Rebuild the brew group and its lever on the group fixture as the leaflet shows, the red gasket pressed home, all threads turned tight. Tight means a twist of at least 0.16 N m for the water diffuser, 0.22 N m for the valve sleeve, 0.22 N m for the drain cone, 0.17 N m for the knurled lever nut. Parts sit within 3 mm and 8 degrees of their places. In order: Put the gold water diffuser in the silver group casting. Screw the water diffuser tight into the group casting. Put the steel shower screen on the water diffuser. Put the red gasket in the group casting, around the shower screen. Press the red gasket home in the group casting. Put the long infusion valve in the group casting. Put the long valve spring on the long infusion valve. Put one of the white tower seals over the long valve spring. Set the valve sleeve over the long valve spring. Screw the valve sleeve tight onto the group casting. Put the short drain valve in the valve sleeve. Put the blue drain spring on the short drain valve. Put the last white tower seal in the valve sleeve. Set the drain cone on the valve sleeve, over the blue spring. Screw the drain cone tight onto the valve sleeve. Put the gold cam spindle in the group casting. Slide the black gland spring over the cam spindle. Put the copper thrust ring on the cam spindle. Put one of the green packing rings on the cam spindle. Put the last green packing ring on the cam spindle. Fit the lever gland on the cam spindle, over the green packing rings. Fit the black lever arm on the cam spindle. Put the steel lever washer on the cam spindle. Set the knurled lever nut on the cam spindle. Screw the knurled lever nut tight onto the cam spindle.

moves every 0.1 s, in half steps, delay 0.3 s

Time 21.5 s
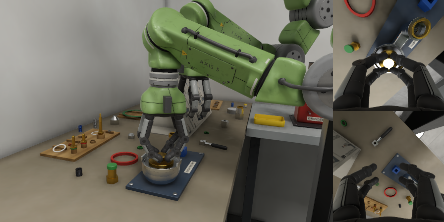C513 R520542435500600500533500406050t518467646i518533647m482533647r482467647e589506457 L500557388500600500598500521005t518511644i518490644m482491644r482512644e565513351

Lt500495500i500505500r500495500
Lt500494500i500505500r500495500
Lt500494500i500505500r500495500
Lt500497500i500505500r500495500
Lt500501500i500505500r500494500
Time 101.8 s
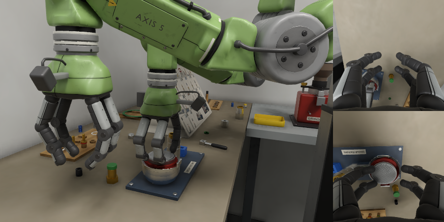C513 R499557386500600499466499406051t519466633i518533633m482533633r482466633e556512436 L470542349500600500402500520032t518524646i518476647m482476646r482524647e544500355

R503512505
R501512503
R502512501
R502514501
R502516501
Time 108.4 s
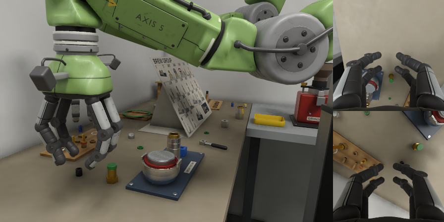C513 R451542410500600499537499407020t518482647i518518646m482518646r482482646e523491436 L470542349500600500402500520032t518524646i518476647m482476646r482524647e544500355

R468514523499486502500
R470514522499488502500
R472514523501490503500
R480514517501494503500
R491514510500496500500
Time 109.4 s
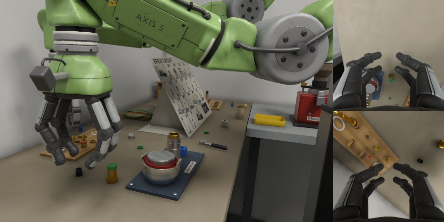C513 R437551418501600500553499415020t518482647i518518646m482518646r482482646e511485438 L470542349500600500402500520032t518524646i518476647m482476646r482524647e544500355

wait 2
R504510501
R504522501
R504530501
R501530503500500500500e492486500 Le496502499
R503528503
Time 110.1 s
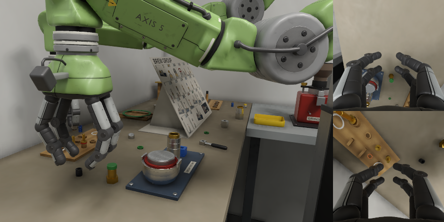C513 R436552419500600500553500415020t518482647i518518646m482518646r482482646e511485438 L470542349500600500402500520032t518524646i518476647m482476646r482524647e544500355

R504520501
hold
hold
R503498503
hold
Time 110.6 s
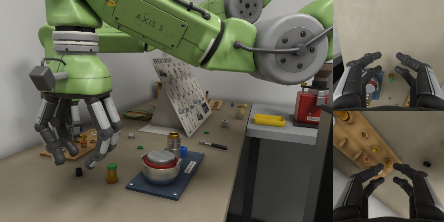C513 R436560419500600500553500415020t518482647i518518646m482518646r482482646e510484438 L470542349500600500402500520032t518524646i518476647m482476646r482524647e544501355

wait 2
Rt500510499i500490500
hold
Rt500507500
Rt500503501
Rt501505500i500493499
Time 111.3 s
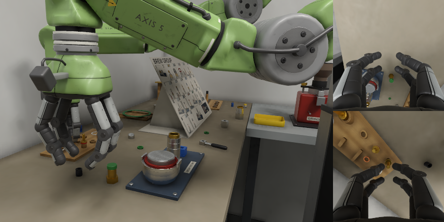C513 R436560419500600500553500415010t518487646i518514647m482518646r482482646e510485438 L470542349500600500402500520032t518524646i518476647m482476646r482524647e544501355

Rt501507499i500491498
R504500501t501508497i500488497
Rt501509495i500486495
Rt500509494i500485493
Rt499510493i500483491
hold
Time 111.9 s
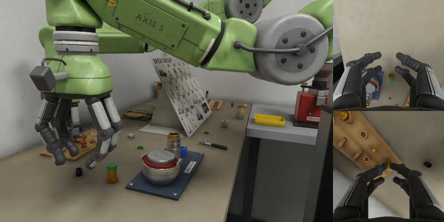C513 R436560419500600500553500415003t519491648i518510648m482518646r482482646e510485438 L470542349500600500402500520032t518524646i518476647m482476646r482524647e544501355

hold
R504492501
R504484501
R502476501
R501470503
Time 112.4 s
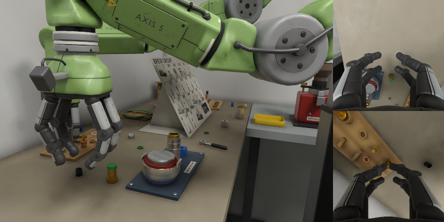C513 R436560419500600500553500415002t518490646i518509647m482518646r482482646e510485438 L470542349500600500402500520032t518524646i518476647m482476646r482524647e544501355

R503470503
R503474503
R502484501
hold
hold
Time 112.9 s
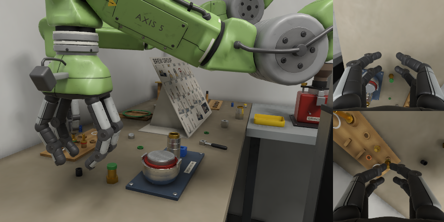C513 R436555419500600500553500415002t518490646i518509647m482518646r482482646e511484438 L470542349500600500402500520032t518524646i518476647m482476646r482524647e544501355

R504498501
R506496502
R517488499
R531478495
R557468486
R577462480
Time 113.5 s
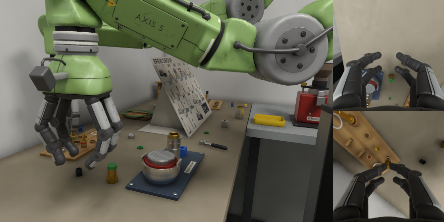C513 R436553419500600500553500415002t518490646i518509647m482518646r482482646e511484438 L470542349500600500402500520032t518524646i518476647m482476646r482524647e544501355

R596464475499500497500
R602468475
R607472481497500495500
R607476485
R607476485497500495500
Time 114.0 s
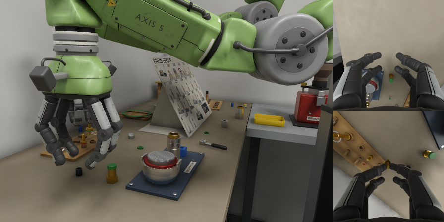C513 R451545415499600499553500415002t518490646i518509647m482518646r482482646e525491439 L470542349500600500402500520032t518524646i518476647m482476646r482524647e544501355

R608476483
R608474483499500496500
R607474481499500496500
R603478480497498495500
R594484481
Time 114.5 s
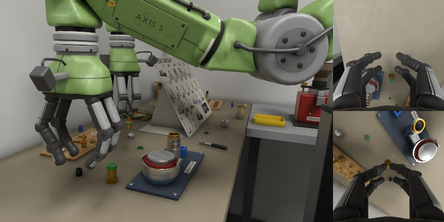C513 R478539410501600497553497415002t518490646i518509647m482518646r482482646e546496441 L470542349500600500402500520032t518524646i518476647m482476646r482524647e544501355

R569500486
R540514494
R518514497
hold
R502500501
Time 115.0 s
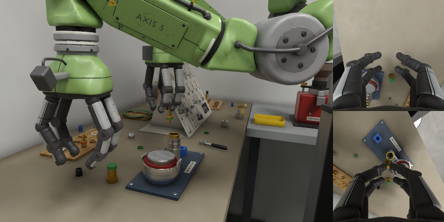C513 R500534406502600496554496416002t518490646i518509647m482518646r482482646e562497446 L470542349500600500402500520032t518524646i518476647m482476646r482524647e543501355

hold
hold
hold
hold
hold
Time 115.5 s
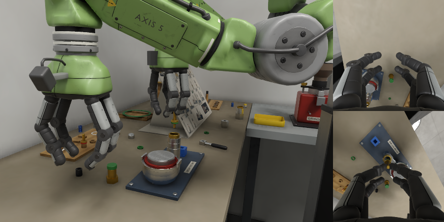C513 R503536405503600496554495416002t518490646i518509647m482518646r482482646e563498446 L470542349500600500402500520032t518524646i518476647m482476646r482524647e543501355

R500504500
R500510500
R502514501
R504514501
R504514501
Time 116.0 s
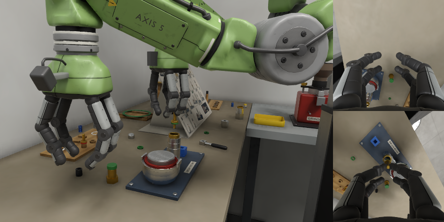C513 R503537405503600496554495416002t518490646i518509647m482518646r482482646e563498446 L470542349500600500402500520032t518524646i518476647m482476646r482524647e543501355

R502514501
R502518501
R502522501
R502526501
R501526503
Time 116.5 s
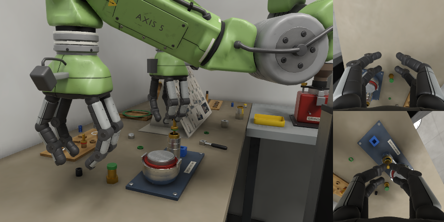C513 R503541405503600496554495416002t518490646i518509647m482518646r482482646e564501446 L470542349500600500402500520032t518524646i518476647m482476646r482524647e543501355

R504522501
R502516501
hold
hold
hold
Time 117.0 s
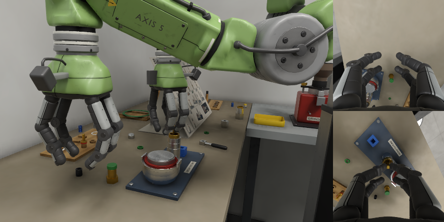C513 R503547405503600496554495416002t518490646i518509647m482518646r482482646e564505447 L470542349500600500402500520032t518524646i518476647m482476646r482524647e543501355

Rt500491500i500511500
Rt500483499i500514499
Rt500478498i500513498
Rt500492500i500510500
Rt500504501i500502501
Rt500509502i500498501
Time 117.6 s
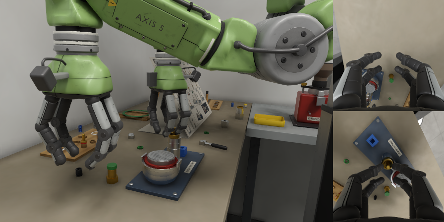C513 R503548405503600496554495416023t518478645i518518646m482518646r482482646e564505447 L470542349500600500402500520032t518524646i518476647m482476646r482524647e543501355

hold
hold
Rt500501500
hold
hold
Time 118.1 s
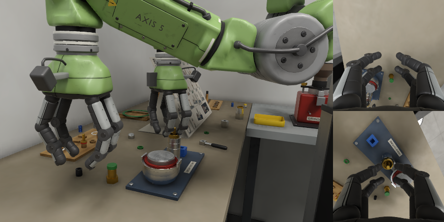C513 R503548405503600496554495416026t518479646i518521646m482518646r482482646e564505447 L470542349500600500402500520032t518524646i518476647m482476646r482524647e543501355

R502488501
R502478501
R502472501
R504474501
R502482501
R501492503
hold
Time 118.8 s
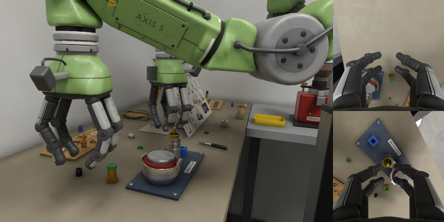C513 R503544405503600496554495416024t518480647i518520646m482518646r482482646e564504447 L470542349500600500402500520032t518524646i518476647m482476646r482524647e543501355

hold
Rt500497500i500503500m500505500r500495500
Rt500492500i500508500m500510500r500490500
Rt500487500i500514500m500515500r500485500
Rt500484500i500517500m500517500r500483500
Rt500483500i500518500m500518500r500482500
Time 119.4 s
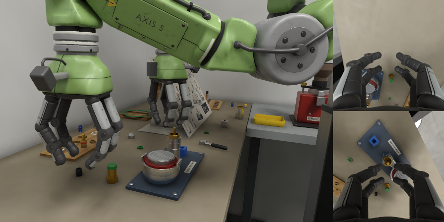C513 R503542405503600496554495416024t518480647i518520646m482518646r482482646e564502446 L470542349500600500402500520032t518524646i518476647m482476646r482524647e543501355

Rt500483500i500518500m500519500r500481500
Rt500484500i500518500m500519500r500481500
Rt500485500i500518500m500518500r500482500
Rt500482500i500518500m500518500r500482500
Rt500482500i500516500m500516500r500484500
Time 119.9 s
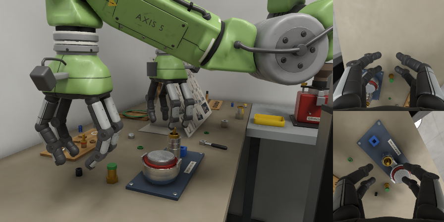C513 R503542405503600496554495416067t518458647i518541647m482541647r482459646e564502446 L470542349500600500402500520032t518524646i518476647m482476646r482524647e543501355

Rt500487500i500509501m500509501r500491501
Ri500507500m500507500r500493500
hold
Rt500499499
Rt500504500i500498500m500498500r500502500
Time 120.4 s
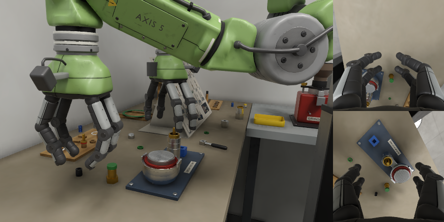C513 R503542405503600496554495416126t518428647i518570647m482570647r482430647e564502446 L470542349500600500402500520032t518524646i518476647m482476646r482524647e543501355

R491492508500498500500t500510500i500492500m500492500r500508500e496484501 Le498502499
R476486518500494500500t500512500i500489500m500489500r500511500
R454480534503488499500t500510499i500490499m500490499r500510499
R435482547503482497500t500506499i500490499m500490499r500510499
R420480555505474497500t500505500i500489500m500489500r500511500
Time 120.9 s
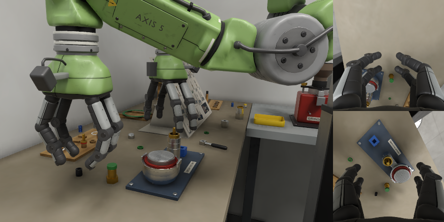C513 R503542405504600496554495416122t518431647i518570647m482570647r482430647e563501446 L470542349500600500402500520032t518524646i518476647m482476646r482524647e543501355

R414484559505470497500t500505500i500488500m500488500r500512500
R416486562507466498500t500505500i500488500m500488500r500512500
R420492563507464498500t500507500i500488500m500488500r500512500
R425496565507462498500t500508500i500488500m500488500r500512500
R429500566506462500500t500509500i500488500m500488500r500512500
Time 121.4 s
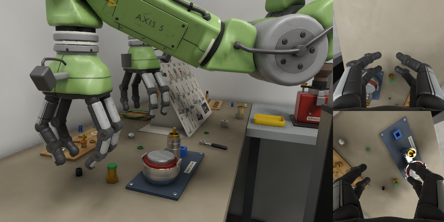C513 R485537417507600500568495427092t518444647i518552647m482552647r482448647e551493445 L470542349500600500402500520032t518524646i518476647m482476646r482524647e543501355

R437506568508464500500t500509500i500488500m500488500r500512500
R444512571508464500500t500509500i500488500m500488500r500512500
R452520573508462500500t500510500i500488500m500488500r500512500
R457524577508462500500t500512500i500489500m500489500r500511500
R461528578510462503500t500512500i500495500m500495500r500505500
